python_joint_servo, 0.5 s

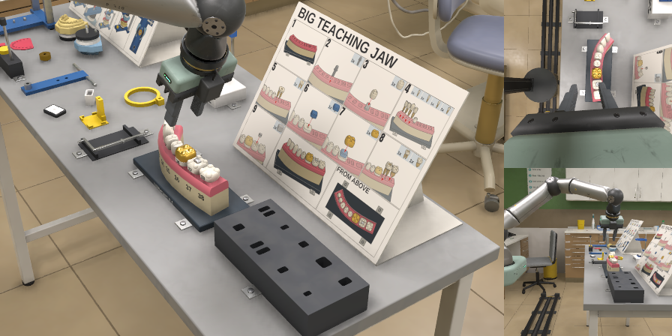R joints -31 49 -63 82 62 93 47, 608 35 197, -5 42 -91, 99 12 0, 40. Torso joints 536. Camera 112 -910 809, 46 69 -56, 83 -55 0
arm.servo_j([-0.537, 0.855, -1.099, 1.433, 1.087, 1.618, 0.813])
arm.gripper.move(0.040)
torso.move(0.536)

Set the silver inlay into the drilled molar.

finish()
